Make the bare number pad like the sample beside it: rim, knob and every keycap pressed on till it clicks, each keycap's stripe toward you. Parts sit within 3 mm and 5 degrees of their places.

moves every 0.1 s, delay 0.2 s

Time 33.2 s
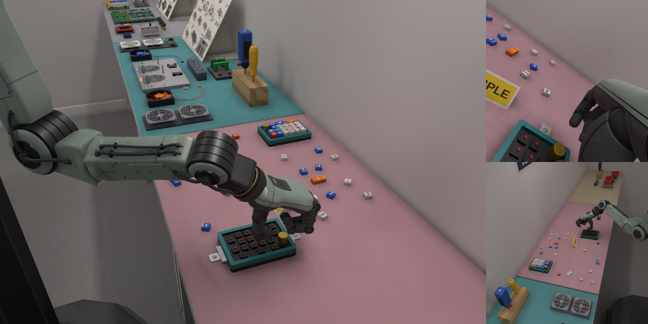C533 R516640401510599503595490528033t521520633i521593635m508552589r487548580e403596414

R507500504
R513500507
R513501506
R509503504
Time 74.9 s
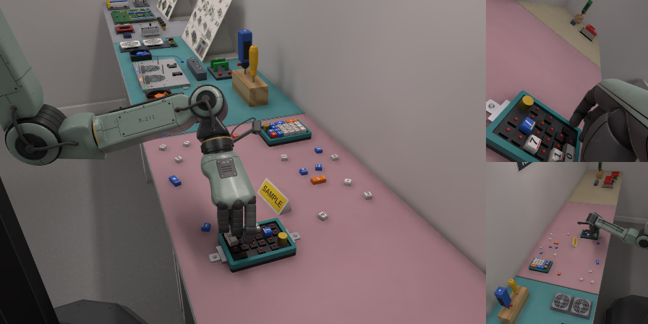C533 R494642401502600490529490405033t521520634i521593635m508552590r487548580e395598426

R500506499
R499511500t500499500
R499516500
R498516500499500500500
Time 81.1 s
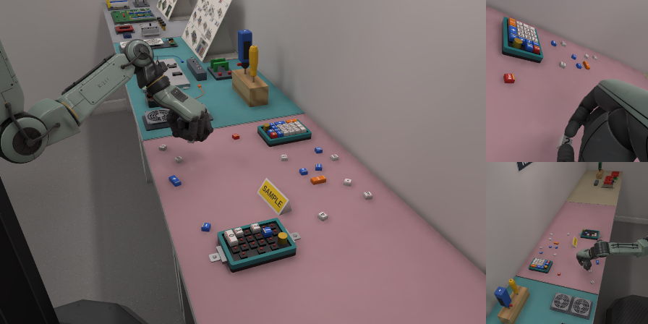C533 R462639485500600501595500469003t522539629i524570631m508553578r487550569e377600426

R518501456500491501500m500501499r499502499
R517501457500491501500
R517500458500492501500
R517501459500492501500
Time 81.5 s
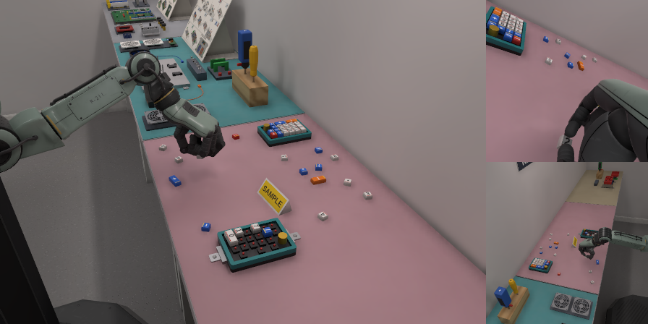C533 R470639465497600501599503484004t522539629i524570631m508554576r486552568e370600420

R518500459499492501500
R517500459499492501500
R517500459500492501500
R517500458499491501500
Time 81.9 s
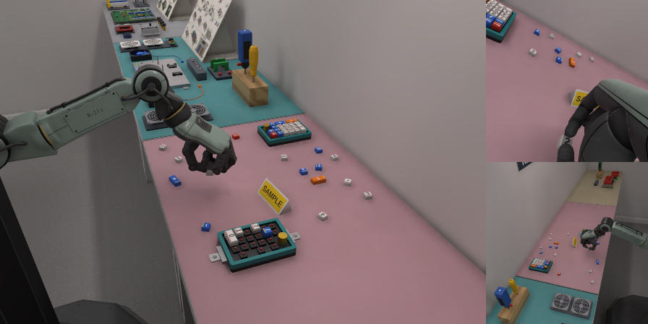C533 R477639446494600501600506496004t522539629i524570631m508554576r486552568e368600422

R518500457499491501500
R519500455499491501500
R520500452499490502500
R521501450499490502500
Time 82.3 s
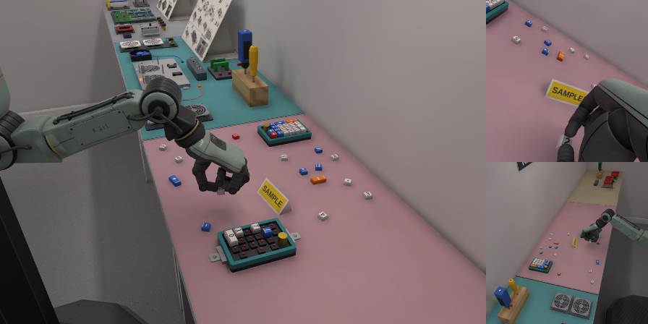C533 R485639427492600500599508511004t522539629i524570631m508554576r486552568e376600424

R519505453499491502500
R516508460499492501500
R512508472499494501500
R507507482499496501500
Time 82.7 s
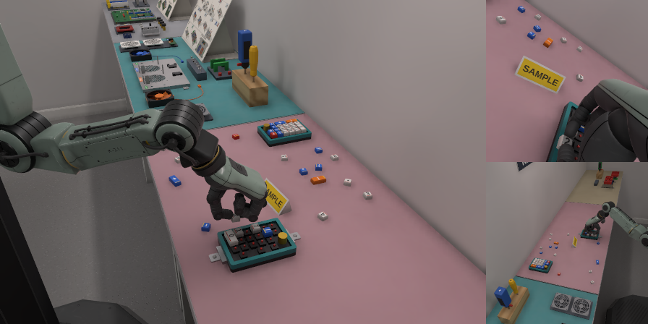C533 R493641406490599498596511525004t522539629i524570631m508554576r486552568e390599420

R503504492
hold
hold
hold
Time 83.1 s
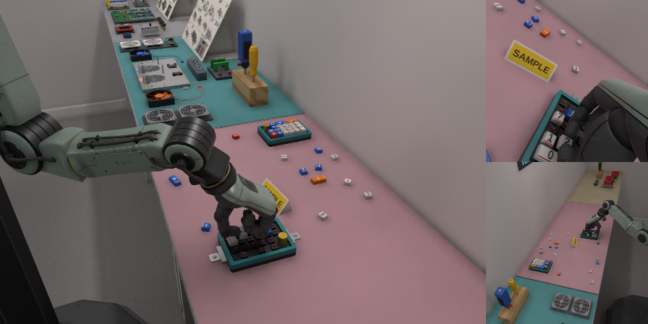C533 R495643401489599497595512528004t522539629i524570631m508554576r486552568e394598418

R499501500500502500500
R499502500500503500500
R499504500500502500500
R500506500
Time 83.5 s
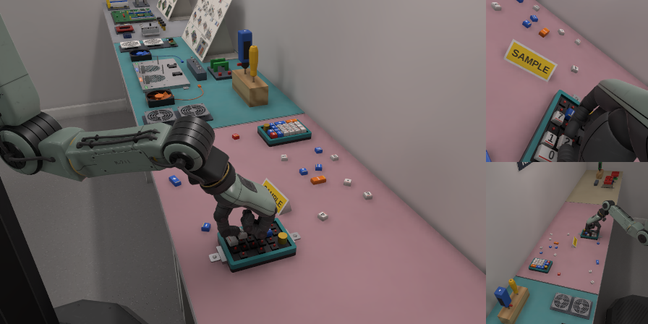C533 R494644401489599498596512526004t522539629i524570631m508554576r486552568e393598418

R500506500
R500504500
R500502500
hold
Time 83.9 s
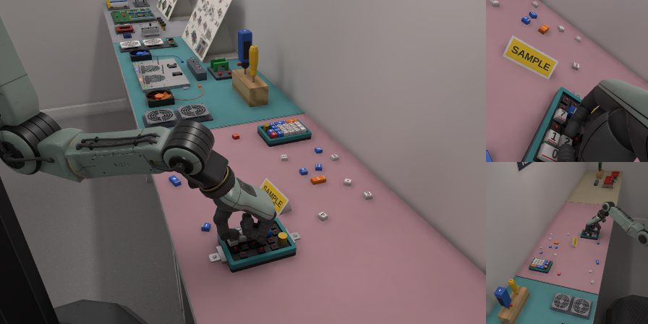C533 R494646401489599498596512525004t522539629i524570631m508554576r486552568e393598418

hold
R500502500t501503499i501497499
Rt500500501i500499500
Rt500499500i500501500
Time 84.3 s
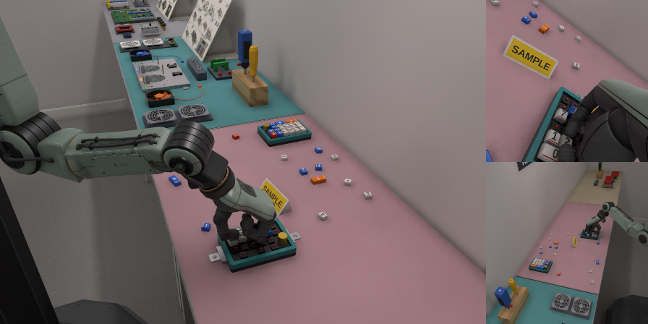C533 R494646401489599498596512525004t522539629i524570631m508554576r486552568e393598418

hold
R500501500t500498500i500502500
R500499500t500497501i500502500
R500496500501500496500t500493501i499505500m500500501r500500501
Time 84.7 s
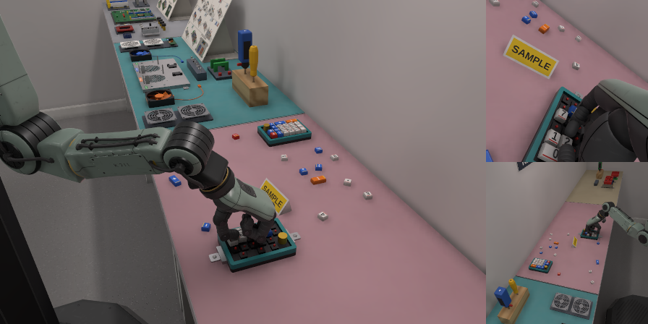C533 R494646401489599498596512525005t522539628i524571631m508554576r486552568e393598418

R499492500502500492500t501490500i499509499m500499506r500498505
R498491500503500489500t500490500i498511500m500500507r500499506
R499493499503500488500t500490500i499512500m500500507r500499506
R500495500502500490500t498490505i498511502m500500506r501499506
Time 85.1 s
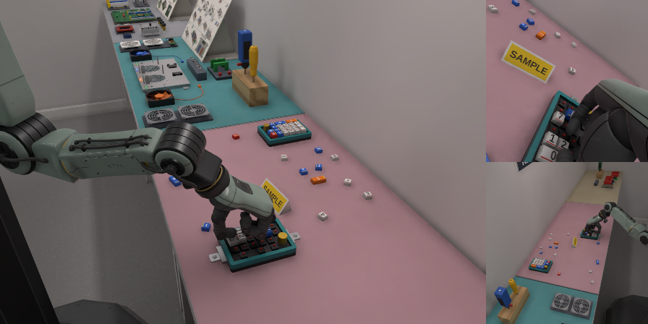C533 R494643401499600500597501525019t522529629i523580630m508554581r486551572e388599420

R501496500501501493500t497493506i498509505m500499505r501498505
Rt499496504m500499505r501498504
Rm500499503r500499503
Rt499500500
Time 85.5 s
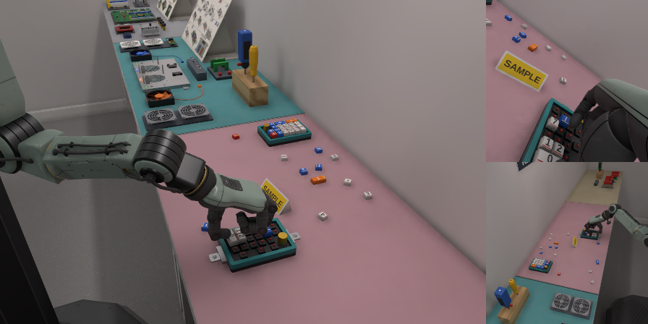C533 R495641401510599502596490525034t520520634i521592635m508553588r487549578e383600421

Rt500501500
R502500501t501500500i500500499
R508500504t501500500
R513500506501499500500
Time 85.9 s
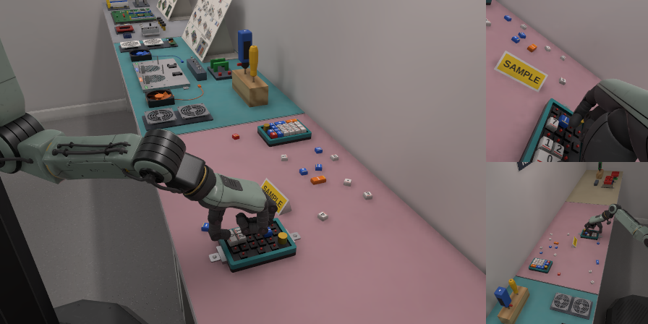C533 R495641402510599502596490525034t520520634i521593636m508553589r487548580e383599421

R513501505
R509503504
R504504502
R500506501
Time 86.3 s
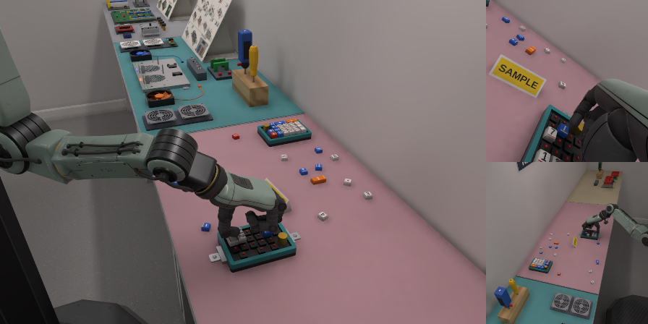C533 R501642404510599503596490525034t521520634i521593635m508553589r487548580e387599420

R499511500
R500516500
R500516500
Rt501497503
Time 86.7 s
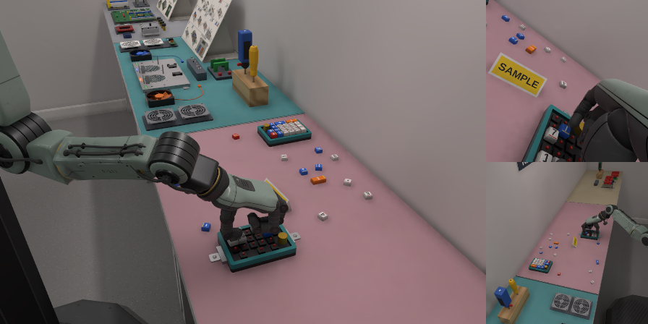C533 R500644404510599502596490525032t520522631i521593635m508553589r487548580e388599420

hold
Rt501496504
R501511501t501500499i501498497
R501502501t501505498i501495495
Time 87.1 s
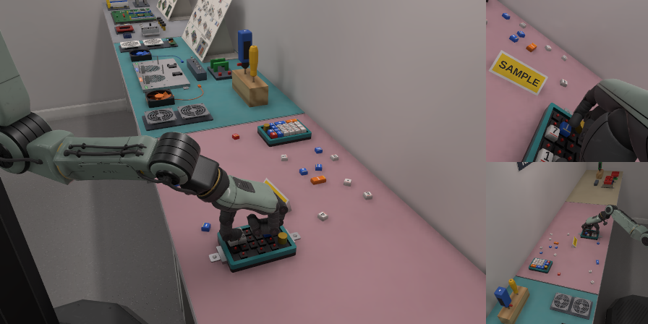C533 R500644403509600502596491525032t521521631i521593635m508553589r487548580e388599420

R501491503t501508498i501492496
R504485512500495498500t501511499i501490499
R506487523500489499500t500499499i500500499
R510493537500483501500t500500499i500499499m500500498r500500498
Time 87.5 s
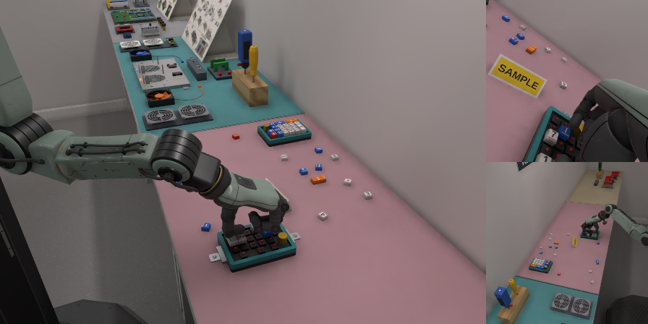C533 R502641406509600503595490528021t522528629i522585630m508553589r487548580e388599420

R515498548500479501500t500495500i500498500m500500501r500500499
R518500554500476501500t500501500m500500501r500500501
R518500557500474501500t500504500i500496500m500500501r500500501
R518499559500473501500i500497500
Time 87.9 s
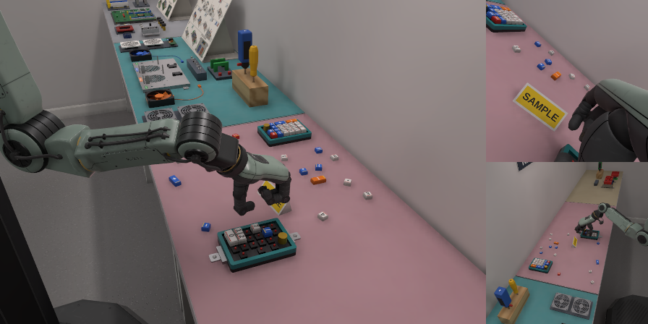C533 R508639426507600504582492556022t522526629i523582630m508552590r487548579e398597420

R517499559500473501500t500504500i500498500
R518499559500474501500t500503500
R518500558500474501500t500500499i500498499m500500499r500500499
R516503553500476500500t500499500i500499500m499500500r500499500
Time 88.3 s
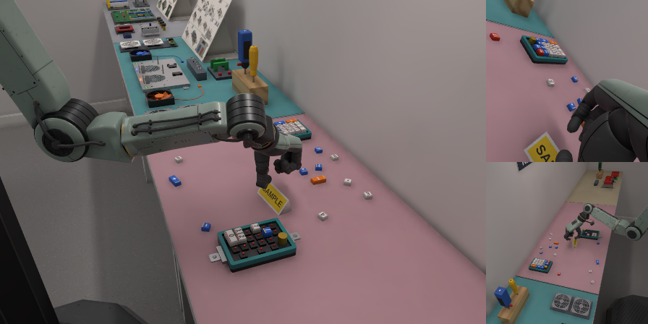C533 R515639452503600505553494584015t522532629i523580631m508552590r487548580e416591423

R514506547500479500500t500499500m500500501r500499500
R512507541500482500500t500502500i500498500m500500499r500500499
R510507535500485500500t500502500i500501500m501500500r500501500
R509508530500487500500
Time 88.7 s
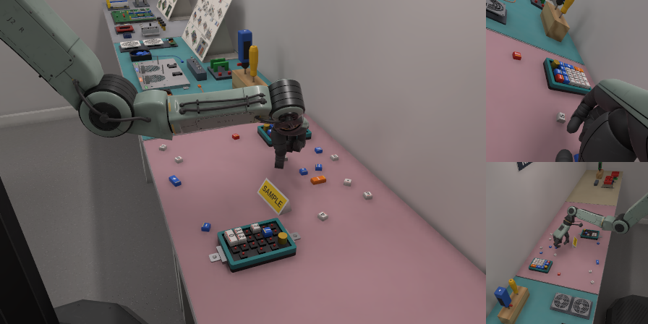C533 R522642473501600504523496597015t522532628i523579630m508552590r487548579e435581431

R509508526500488499500m500500501r500500501
R507508522500490499500
R504506516500493500500
R502502507500497500500
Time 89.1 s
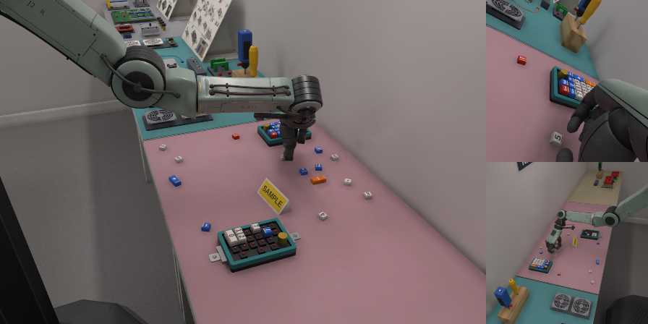C533 R526646485500600504504496600014t522533628i523580630m508552590r487548580e448569437

R501500501
hold
hold
R497504500t500502500i500497500
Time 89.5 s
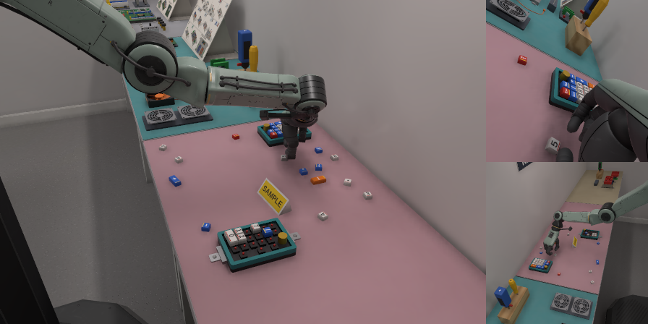C533 R526646487500600504501496600014t522533628i523580630m508552590r487548580e450566439

R495507500500499500500t500505500i500495500
R496509500
R497510500t501500500i500499500
R498508500t500501499i500498499m500500498r500500498
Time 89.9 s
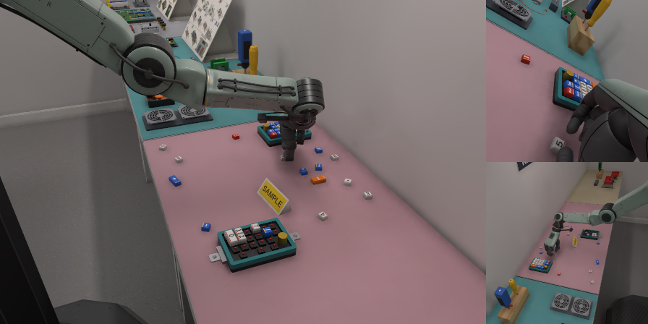C533 R525649487500600504500496600008t522537628i523576631m508552590r487548580e450567439

R500505500t500499500i500499500m499500500r500500499
Rt500499500m500500501r500500501
Rt500501500i500497499m500500499r500500499
Rt500499500i500500501m500500501r500500501
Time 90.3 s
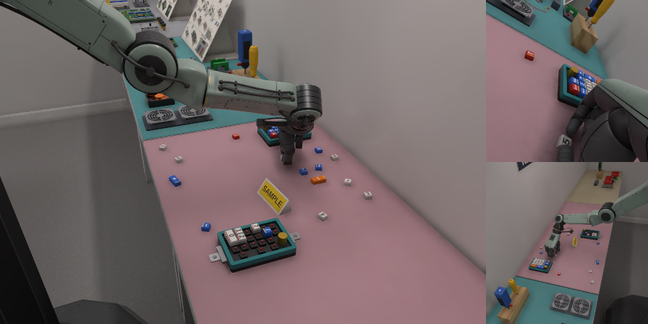C533 R525651487500600504500496600008t522536628i524575631m508552590r487548580e451566439

Rt500502499i500498499m500500499r500500499
Rt500501501i500499501m500500501r500500501
Rt500504501i501495500
hold
Rt500504500i501495500
Rt500500499i500499499
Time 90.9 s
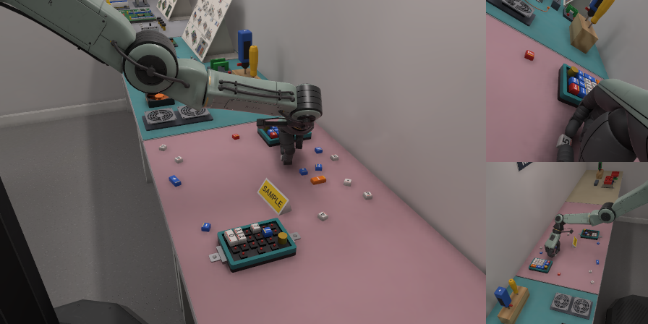C533 R525651487500600504500496600003t522539629i524571631m508552589r487548580e451566439

Rt500502498i500497498m500500499r500500499
Rt501505497i501495497m500500496r500500496
hold
R500499500t501507497i501494497m500500496r500500496
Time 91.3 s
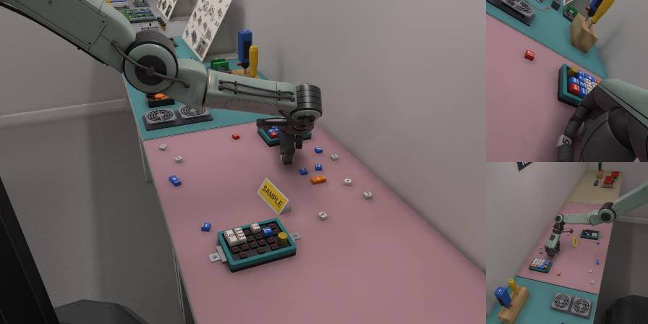C533 R524651487500600504500496600003t522539629i524570631m508552588r487548578e451566439

R500495500m500500496r500500497
R500490499500501500500m500500496r500500497
R499487496500504500500m500500496r500500497
R497486492500508500500m500500496r500501497
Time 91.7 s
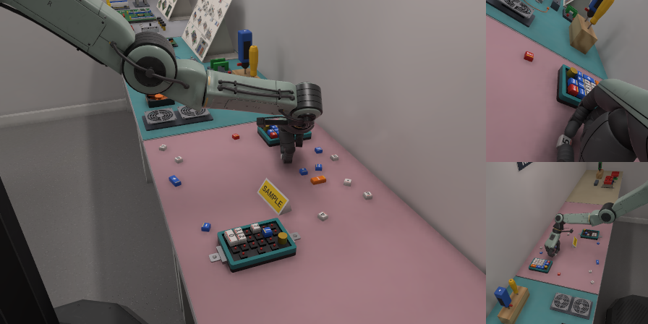C533 R525649487500600504501496600003t522539629i524570631m508552583r487548574e449568438

R496485489500510500500
R496485488500511500500m500500497r500501497
R495488484500515500500
R493491480500520500500m500501498r500501497
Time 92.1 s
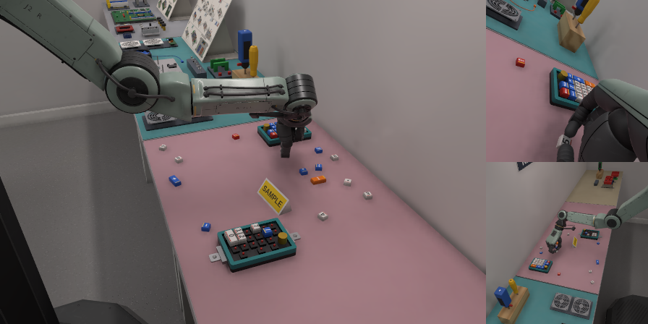C533 R523643483501600503515496599003t522539629i524570631m508552579r487549570e439577435

R492493477500522500500
R491495473500525500500
R490498467500531500500m500501499r500502499
R489501463500536500500
